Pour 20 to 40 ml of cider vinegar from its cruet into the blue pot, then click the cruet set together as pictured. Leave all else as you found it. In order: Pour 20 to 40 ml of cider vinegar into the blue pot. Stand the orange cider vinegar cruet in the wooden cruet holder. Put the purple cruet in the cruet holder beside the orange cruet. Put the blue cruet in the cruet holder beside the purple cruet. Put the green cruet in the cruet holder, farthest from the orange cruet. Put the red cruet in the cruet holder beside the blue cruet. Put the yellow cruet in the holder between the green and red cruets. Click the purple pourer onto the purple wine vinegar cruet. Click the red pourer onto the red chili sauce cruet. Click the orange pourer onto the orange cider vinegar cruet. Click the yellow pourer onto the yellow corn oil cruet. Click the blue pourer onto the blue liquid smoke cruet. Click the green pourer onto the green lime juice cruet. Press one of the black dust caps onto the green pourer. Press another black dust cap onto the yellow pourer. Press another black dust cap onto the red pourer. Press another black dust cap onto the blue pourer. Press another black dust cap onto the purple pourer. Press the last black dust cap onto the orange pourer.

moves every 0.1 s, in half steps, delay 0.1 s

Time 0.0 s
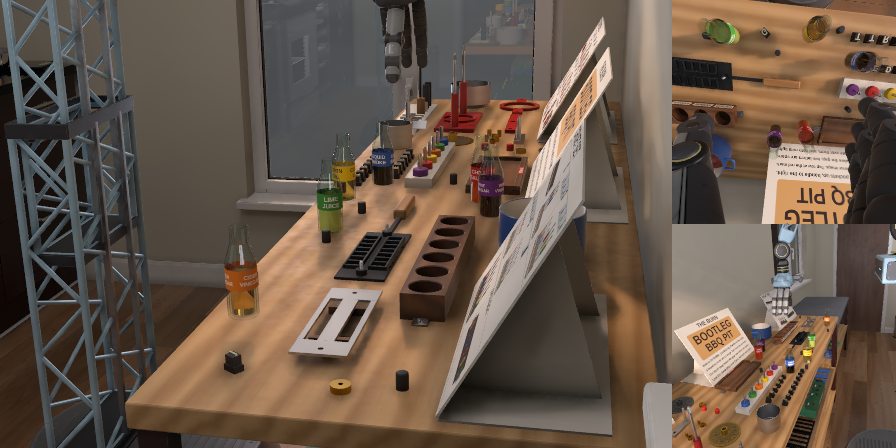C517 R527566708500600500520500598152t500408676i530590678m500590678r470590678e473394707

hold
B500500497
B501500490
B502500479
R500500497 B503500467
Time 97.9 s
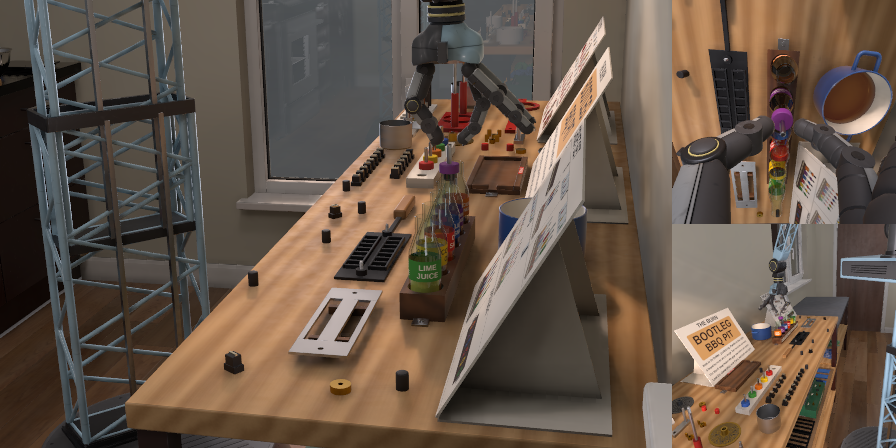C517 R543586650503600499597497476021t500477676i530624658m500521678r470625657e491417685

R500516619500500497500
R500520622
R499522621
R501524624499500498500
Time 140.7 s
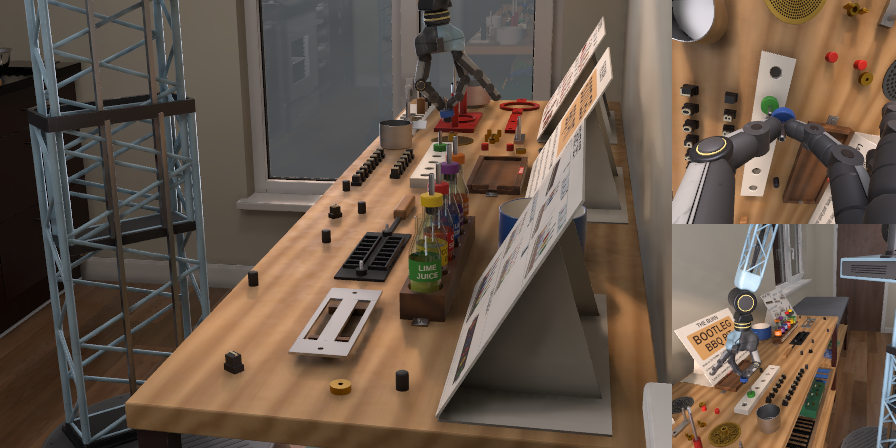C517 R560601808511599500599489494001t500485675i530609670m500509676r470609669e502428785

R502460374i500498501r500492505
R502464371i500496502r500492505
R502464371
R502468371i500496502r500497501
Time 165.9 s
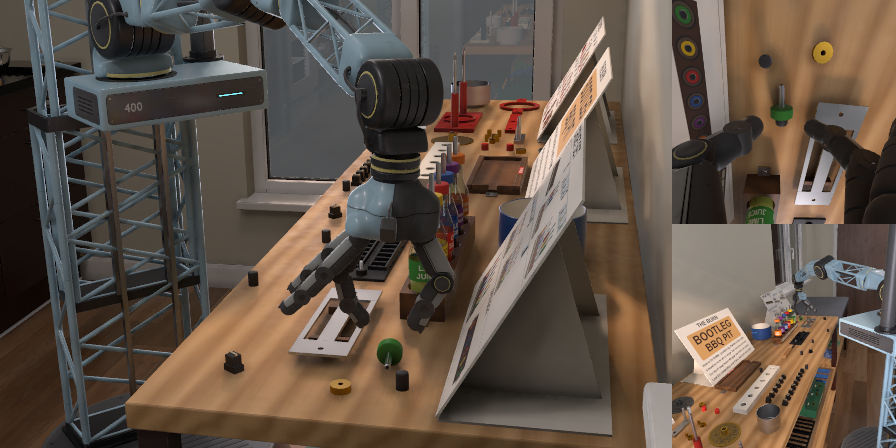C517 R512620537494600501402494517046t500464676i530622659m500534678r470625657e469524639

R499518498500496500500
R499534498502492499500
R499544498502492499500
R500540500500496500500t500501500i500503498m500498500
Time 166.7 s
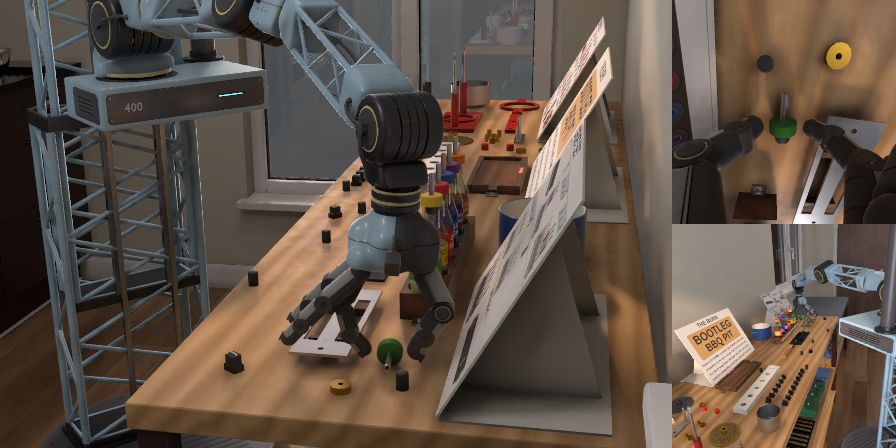C517 R512631537494600501401494513041t500466676i530624657m500530678r470624657e469531638

Rt500504500i500498502m500494499r500498501
Rt500506499i500493506m500490498r500493506
Rt500509498m500487496r500491508
Rt500510498i500492506m500488497r500492506
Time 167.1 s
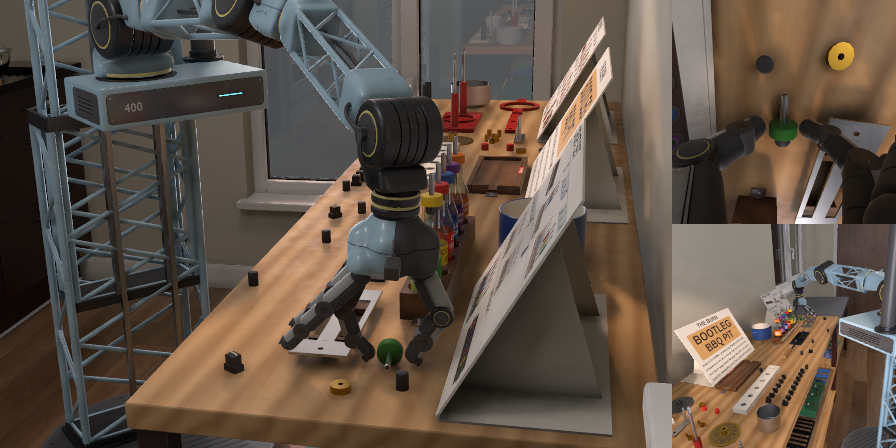C517 R512631537495600501401495513031t500469675i530621661m500524677r470618663e469531638

Rt500509498i500492506m500490497r500494505
Ri500492506r500495504
Ri500492505m500489497r500495504
Ri500492505r500497502
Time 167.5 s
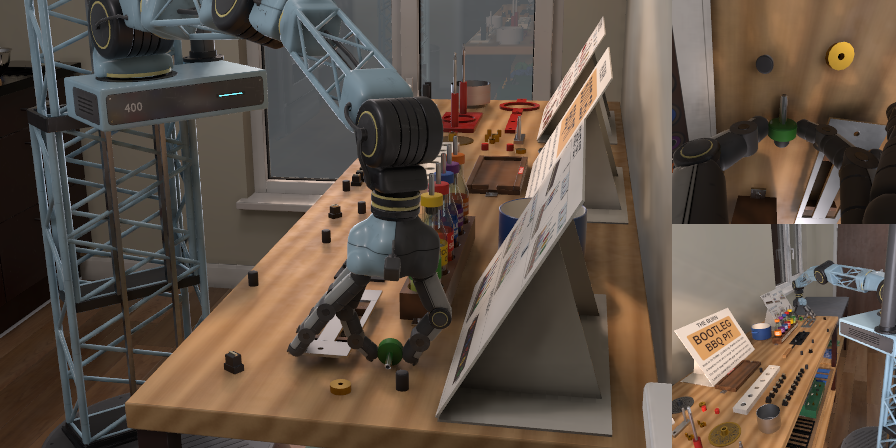C517 R512631537495600501401494513027t500472675i530611668m500522676r470611668e469531638

Rt500508498i500492505r500498501
Ri500492505m500488497
R499498498
R500484500
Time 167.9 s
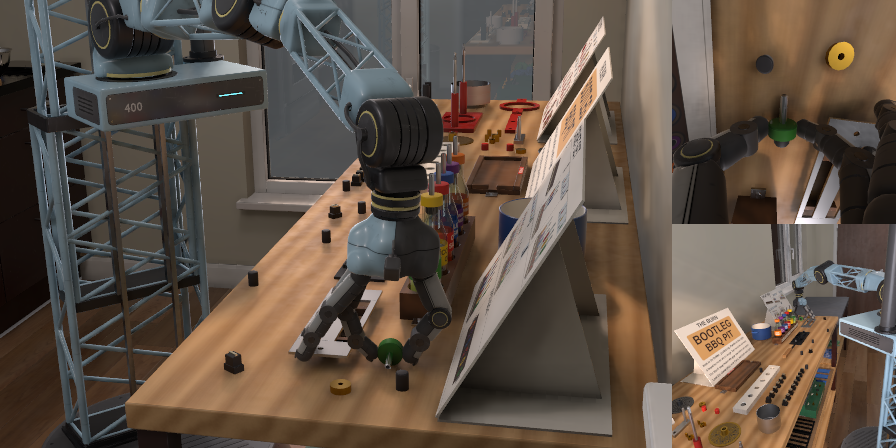C517 R512631537494600501401494513027t500472675i530602674m500522677r470605672e469531638

R500468500
R501456504494494499500
R501454507490486500500
R504454515484476500500
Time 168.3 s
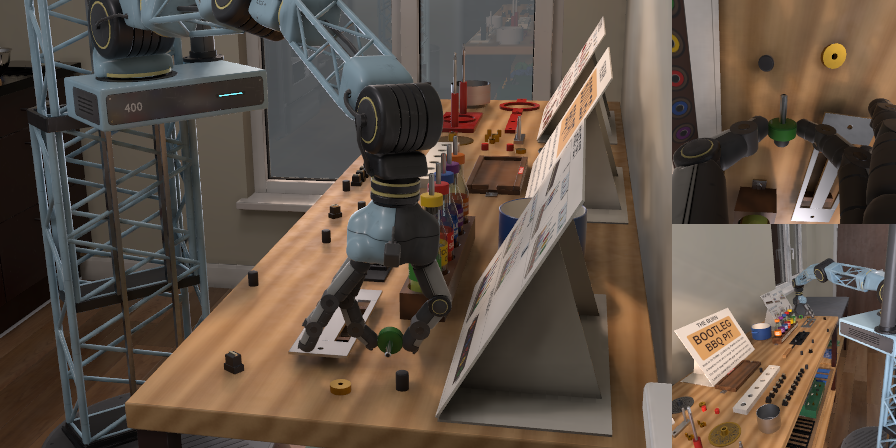C517 R512625538495600499401495510027t500472675i530600675m500522677r470603673e470522641

R505458519479470499500
R505462525475466498500
R507462528472462497500
R507466530471458496500
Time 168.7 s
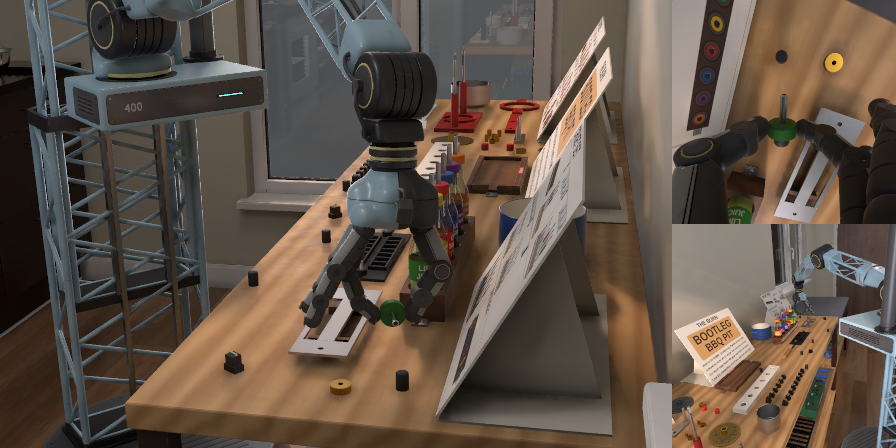C517 R513617541498598483401496489027t500472675i530600675m500522677r470603673e474499652

R507468533468456493500
R504468533467452488500
R504470530469454484500
R502476527473456483500
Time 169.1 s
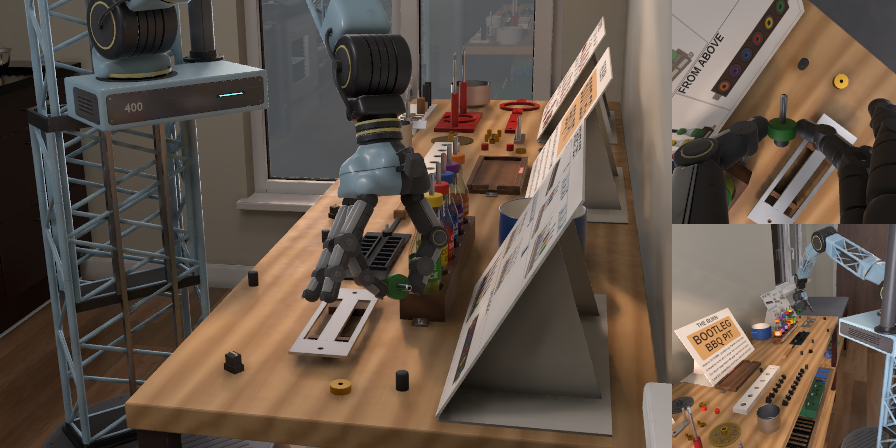C517 R515610547513592463409496458027t500472675i530600675m500522677r470603673e466478660

R504482523479462484500
R503484516483470486500e409466469
R502488512487476487500
R502492512491480489500
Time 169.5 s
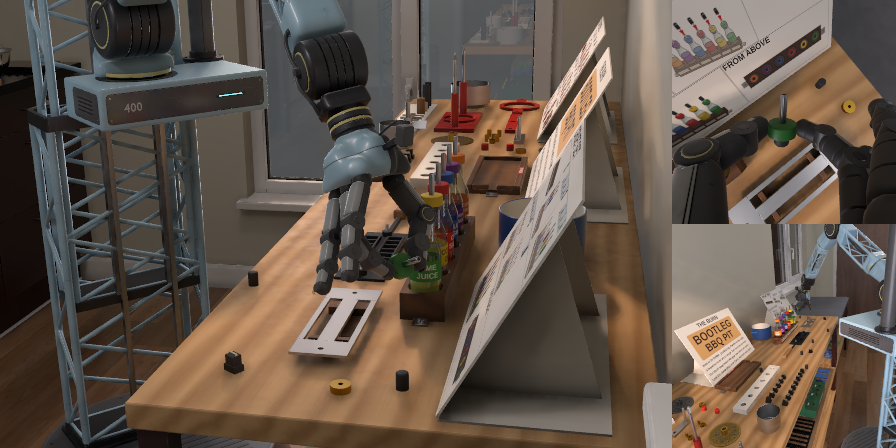C517 R516606551532583455422497438027t500472675i530600675m500522677r470603673e449470655

R500492510491480489500
R499490508493480488500
R498492507493480488500
R498492507494480487500
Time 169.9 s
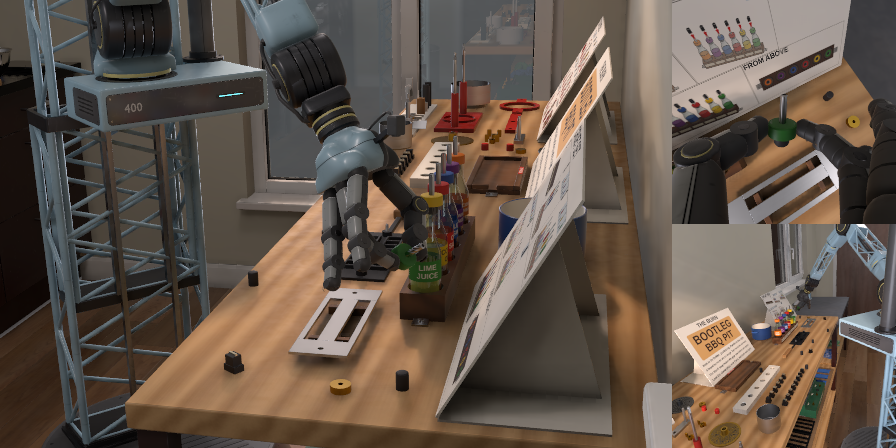C517 R517604554544578455431497427027t500472675i530600675m500522677r470603673e430469647

R499492506493480485500
R501492507494480487500
R502494509494480487500
R502494512493478485500
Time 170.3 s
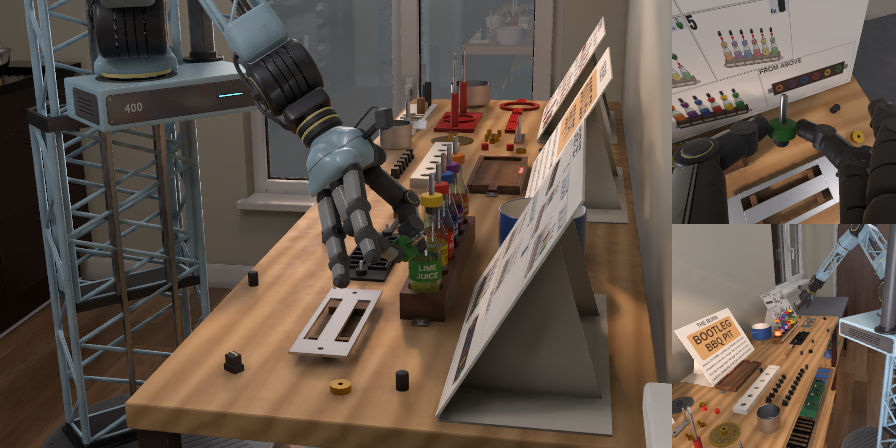C517 R518602556556572458442498419027t500472675i530600675m500522677r470603673e411475638

R498492510493476482500
R499490508493474482500
R502490509493474482500
R503492513493472479500
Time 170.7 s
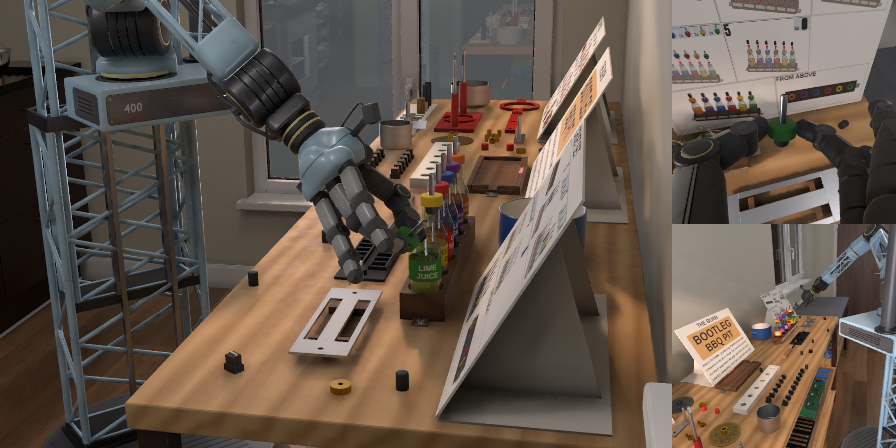C517 R518600559569563465456498410027t500472675i530600675m500522677r470603673e389488630

R500492513496470477500
R498490510495468475500e389636470
R502490512497466474500
R505488519497462471500e425636482
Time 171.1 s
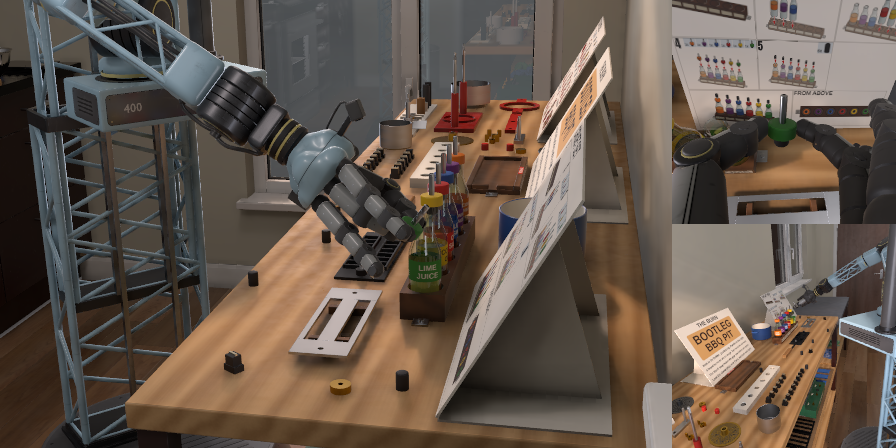C517 R519598562582552477474499403027t500472675i530600675m500522677r470603673e369511624

R501486517499460470500e446630485
R505484522500456469500e473622486
R512484527502452465500e491632486
R511484529505450462500
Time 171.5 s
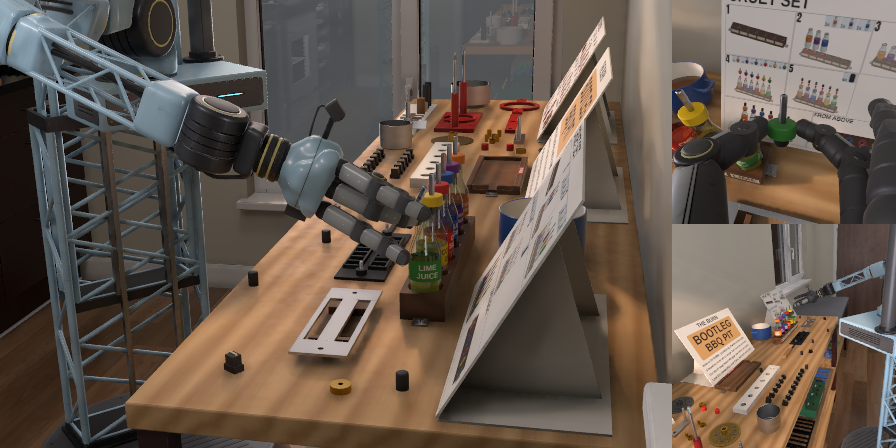C517 R521593567594534502503500400027t500472675i530600675m500522677r470603673e362535621

R512484534508448462500
R518490540512450467500
R520498543513454471500
R514516533511466478500
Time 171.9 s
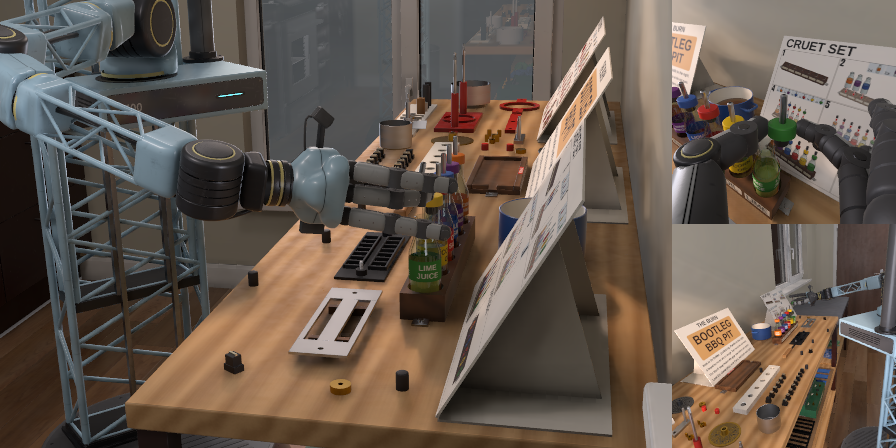C517 R524589575593510536536500407027t500472675i530600675m500522677r470603673e372555618

R505532519507480486500
R501530507m500487495
R500516503
hold
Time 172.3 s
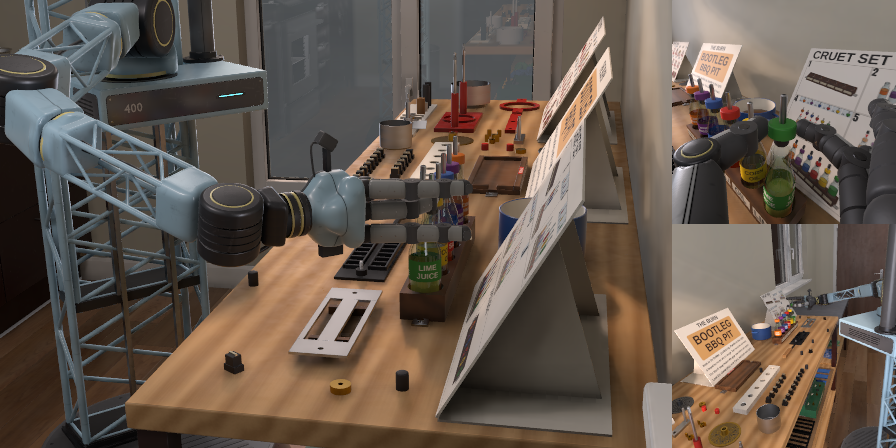C517 R525593578588500547547500412027t500472675i530600675m500522677r470603673e378562618

hold
hold
hold
R501500502
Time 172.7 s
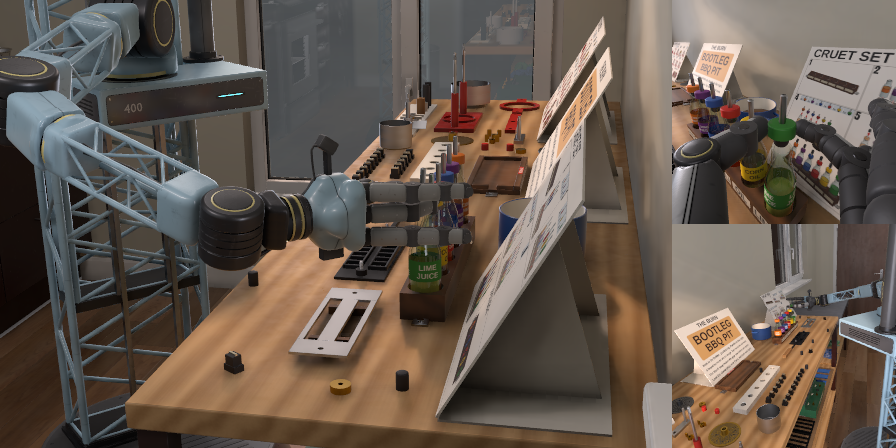C517 R525593578588501547547500412027t500472675i530600675m500522677r470603673e378563618

hold
R501500502
hold
hold
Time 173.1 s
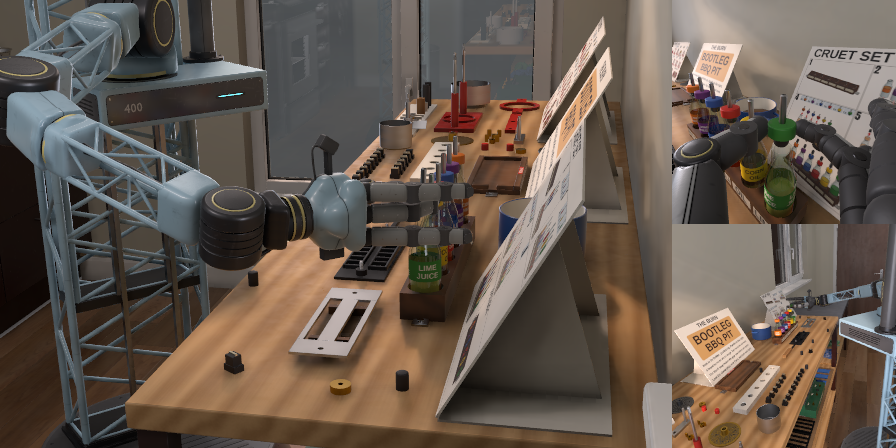C517 R525593578588501547547500412027t500472675i530600675m500522677r470603673e378563618

R504504502
R507508502
R507512502
R501512502
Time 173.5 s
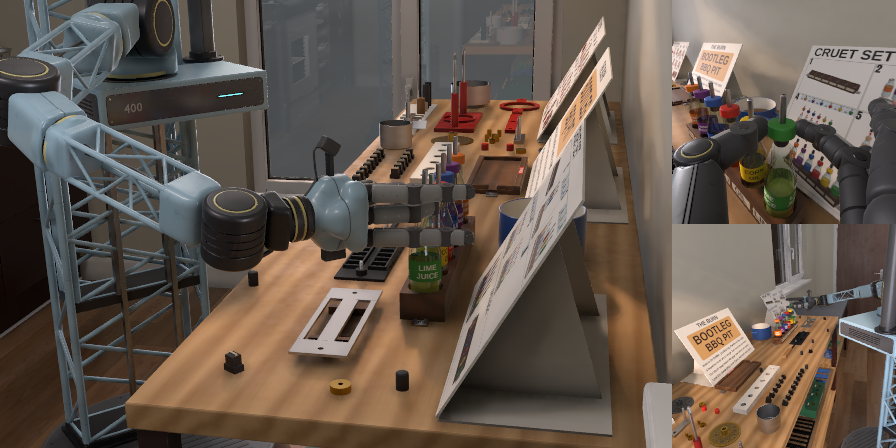C517 R526595579588501547547500412027t500472675i530600675m500522677r470603673e379563618

R498514501
R500512500
R502508499
hold
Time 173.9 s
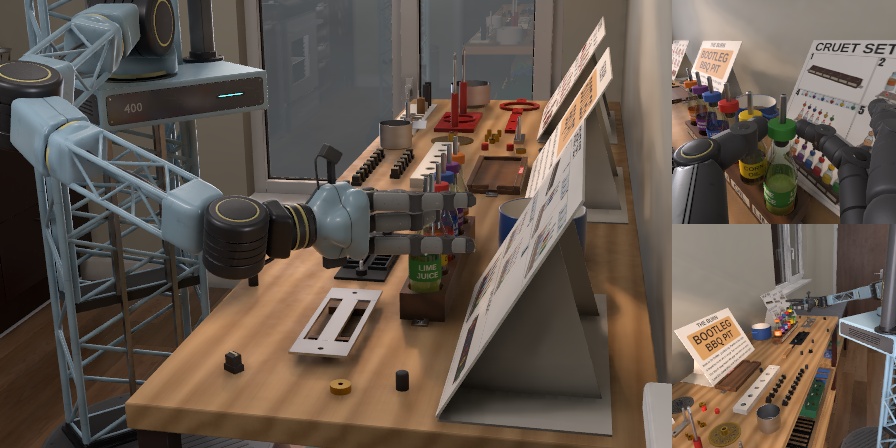C517 R526597579588501547547500412027t500472675i530600675m500522677r470603673e380565618

hold
hold
R498502501
R498506501
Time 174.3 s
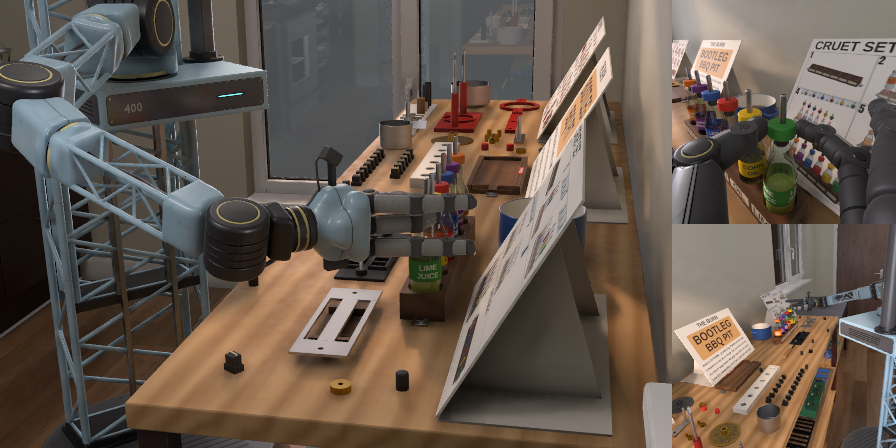C517 R526597579588501547547500412027t500472675i530600675m500522677r470603673e380565618

R500508500
R500508500t500506499m500491497r500504498
Rt500502500m500497499r500501499
Rt500499500m500501500r500499500
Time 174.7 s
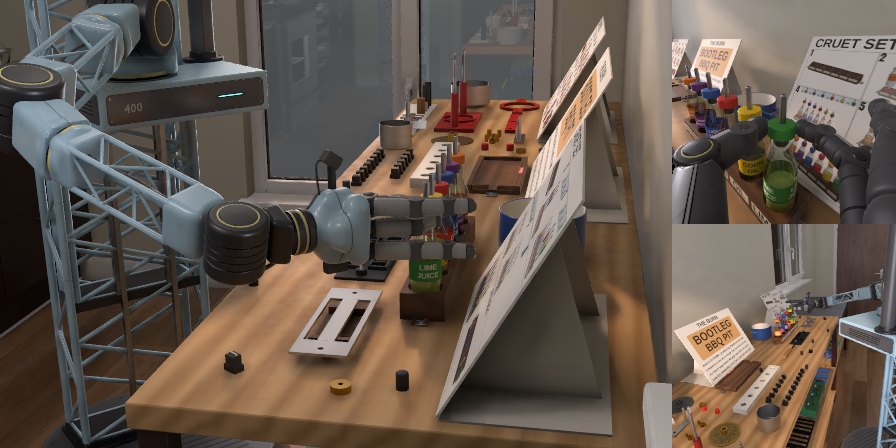C517 R526599579588501547547500412027t500471675i530600675m500522677r470604673e380566618

Rr500499501
hold
Rt500499500m500501500
Rt500497500i500503498m500504500r500502499
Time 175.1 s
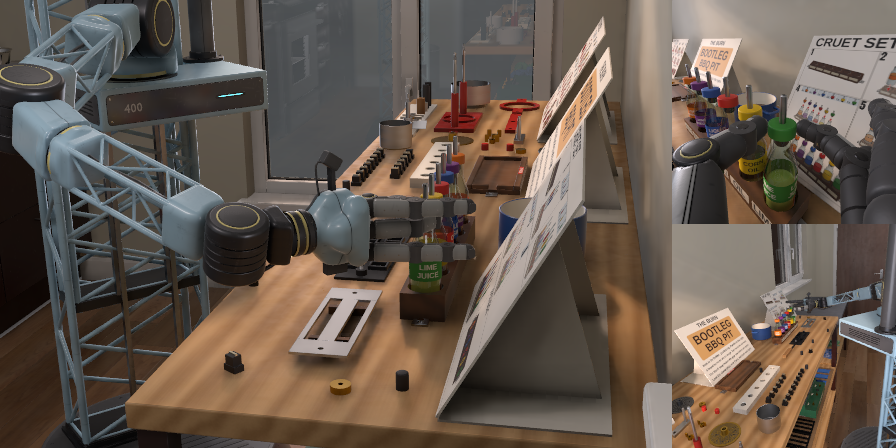C517 R526599579588501547547500412030t500470676i530600675m500524677r470604673e380566618

Rt500494500i500510494m500508500r500508494
Ri500515491m500508501r500514490
Rt500497500i500518487m500505501r500510492
Ri500512491
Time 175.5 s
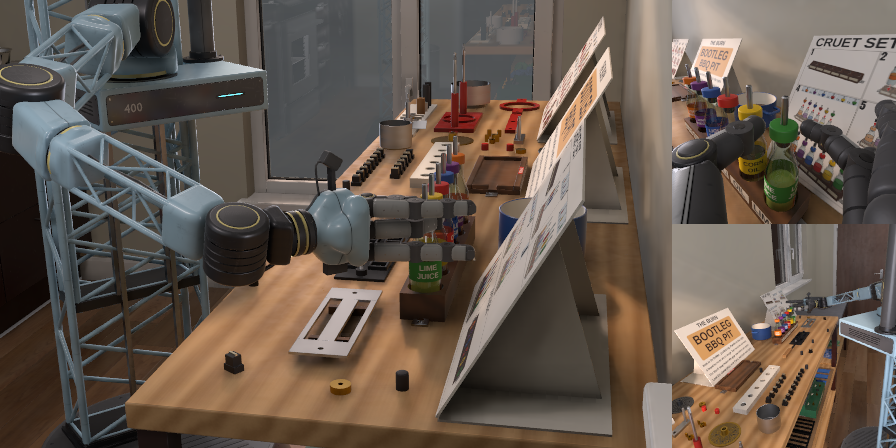C517 R526599579588501547547500412043t500465676i530613666m500531678r470612667e380566618

Rt500501500i500510492r500512490
Ri500507494r500511491
Rr500511491
Rm500501500r500508492
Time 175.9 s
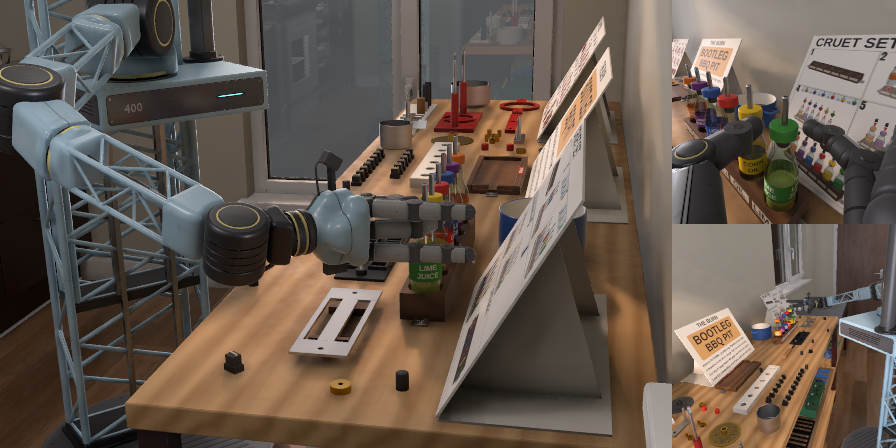C517 R526599579588501547547500412043t500465676i530623658m500532678r470619662e380566618

R500496500t500501500m500498500r500505495
R500480500t500505500m500495500
R500464500500500503500t500508500m500491500
R500458500492500515500t500510500m500495500e486442496
